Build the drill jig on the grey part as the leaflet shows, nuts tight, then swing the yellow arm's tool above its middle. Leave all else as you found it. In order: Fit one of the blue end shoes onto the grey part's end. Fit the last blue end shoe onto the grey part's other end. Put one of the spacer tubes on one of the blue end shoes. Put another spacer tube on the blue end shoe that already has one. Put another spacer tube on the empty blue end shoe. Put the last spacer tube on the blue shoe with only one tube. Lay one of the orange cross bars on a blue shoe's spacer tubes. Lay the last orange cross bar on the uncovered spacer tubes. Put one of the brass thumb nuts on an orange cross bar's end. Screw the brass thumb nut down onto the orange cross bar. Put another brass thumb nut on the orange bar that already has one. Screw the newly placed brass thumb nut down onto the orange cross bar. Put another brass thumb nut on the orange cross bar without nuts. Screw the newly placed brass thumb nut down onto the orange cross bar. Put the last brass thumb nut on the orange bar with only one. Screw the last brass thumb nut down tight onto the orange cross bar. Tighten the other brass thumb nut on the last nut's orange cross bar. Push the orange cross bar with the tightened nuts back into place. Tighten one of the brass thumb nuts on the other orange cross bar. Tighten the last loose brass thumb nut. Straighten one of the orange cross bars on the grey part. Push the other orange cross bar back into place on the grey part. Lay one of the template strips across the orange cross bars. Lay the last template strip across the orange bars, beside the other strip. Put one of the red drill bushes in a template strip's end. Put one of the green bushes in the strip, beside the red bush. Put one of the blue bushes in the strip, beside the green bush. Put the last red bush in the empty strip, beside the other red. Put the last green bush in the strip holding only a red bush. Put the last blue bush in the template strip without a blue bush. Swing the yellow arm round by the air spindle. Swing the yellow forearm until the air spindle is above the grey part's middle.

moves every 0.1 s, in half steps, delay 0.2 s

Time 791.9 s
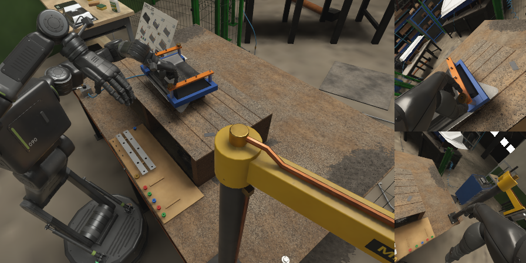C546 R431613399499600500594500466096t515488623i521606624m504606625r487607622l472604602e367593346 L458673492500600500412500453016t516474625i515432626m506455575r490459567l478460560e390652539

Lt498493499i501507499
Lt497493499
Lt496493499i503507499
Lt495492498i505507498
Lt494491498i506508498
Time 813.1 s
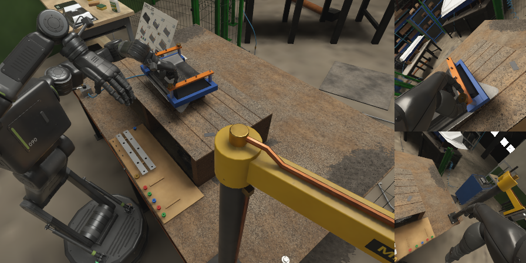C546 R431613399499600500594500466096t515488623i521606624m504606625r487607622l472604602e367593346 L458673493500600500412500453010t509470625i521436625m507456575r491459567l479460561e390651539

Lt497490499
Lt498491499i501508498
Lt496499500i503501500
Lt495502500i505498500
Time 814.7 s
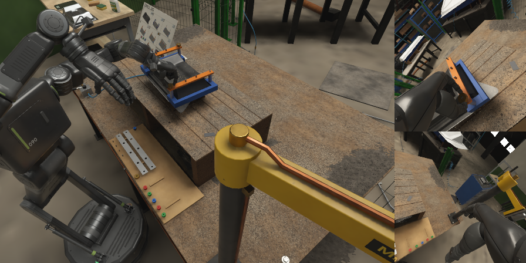C546 R431613399499600500594500466096t515488623i521606624m504606625r487607622l472604602e367593346 L458673492500600500412500453011t514471624i516435625m507456575r491459567l479460561e390652539

Lt494493499i505507499
Lt494492499i506508498
Lt494491499i505508498
Lt496490499i504509498
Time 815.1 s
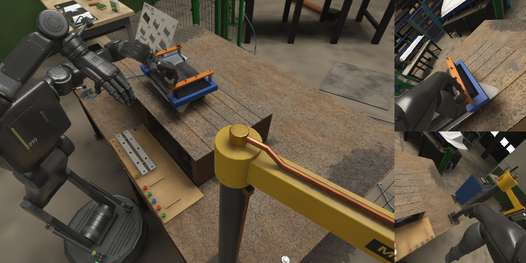C546 R431613399499600500594500466096t515488623i521606624m504606625r487607622l472604602e367593346 L458673493500600500412500453009t508470624i522436625m507456575r491459567l479460561e390652539

hold
Lt496498500i503502500
Lt495501500i504499500
Lt495503500i505497500
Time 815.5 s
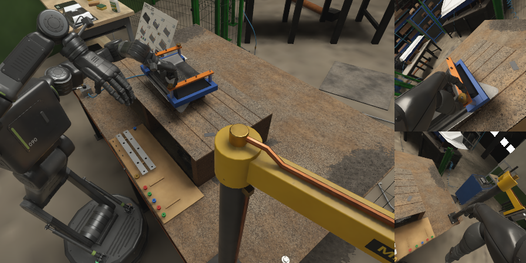C546 R431613399499600500594500466096t515488623i521606624m504606625r487607622l472604602e367593346 L458673493500600500412500453003t501466624i529440625m507456575r491459567l479460561e390652539

Lt499505500i501495500
Lt506507500i494493500
Lt512508500i487492500
Lt515507500i486494500
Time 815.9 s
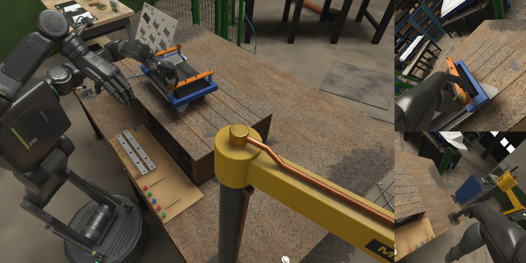C546 R431613399499600500594500466096t515488623i521606624m504606625r487607622l472604602e367593346 L458673492500600500412500453010t499470625i530435625m507456575r491459567l479460561e390652539

Lt511502500i490499500
Lt506496500i496504500
Lt502492499i499508499
Lt501491499i500509499
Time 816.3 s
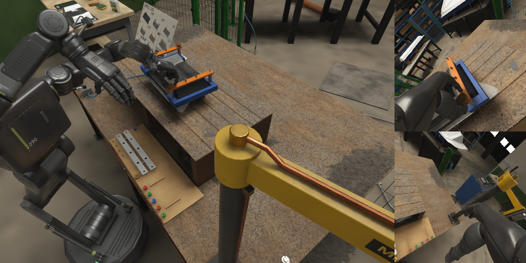C546 R431613399499600500594500466096t515488623i521606624m504606625r487607622l472604602e367593346 L458673492500600500412500453016t514475625i516431625m507456575r491459567l479460561e390652539

Lt499494499i501506499
Lt497494499i502506499
Lt496494499i504506499
Lt495493499i505506499
Lt494492499i505507499
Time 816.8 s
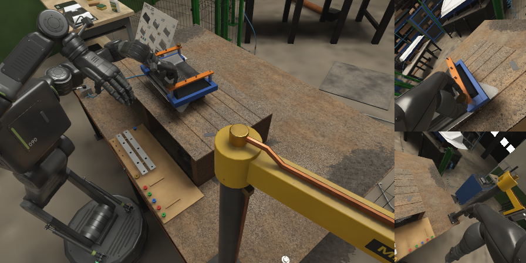C546 R431613399499600500594500466096t515488623i521606624m504606625r487607622l472604602e367593346 L458673492500600500412500453011t514471625i517435625m507456575r491459567l479460561e390652539

Lt494491499i505508499
Lt495490499i504509498
Lt497490499i503509498
hold
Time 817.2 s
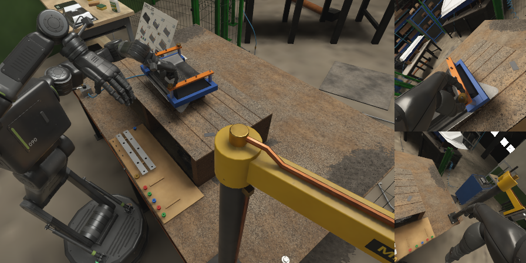C546 R431613399499600500594500466096t515488623i521606624m504606625r487607622l472604602e367593346 L458673493500600500412500453007t505468625i525438625m507456575r491459567l479460561e390652539

Lt496500500i503500500
Lt495503500i505497500
Lt496504500i503496500
Lt502506500i497494500
